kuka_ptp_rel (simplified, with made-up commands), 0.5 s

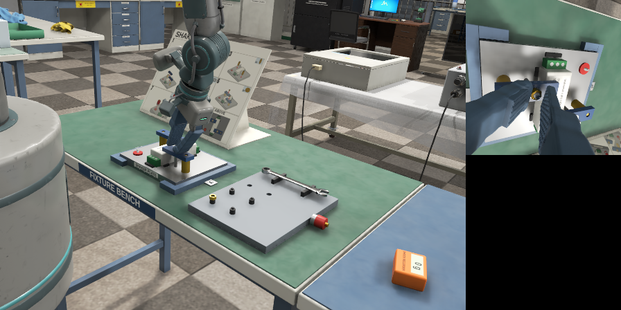R joints 1 47 120 66 27 -59, 487 94 82, 3 42 -91, 9 90 42, 16. Torso joints 289. Base. Camera -77 -648 450, 66 64 -39, 72 -69 7

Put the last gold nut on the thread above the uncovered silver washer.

PTP_REL {A1 5.67, A2 -4.09, A3 2.76, A4 -13.16, A5 -2.60, A6 4.68}
GRIP(19.7)
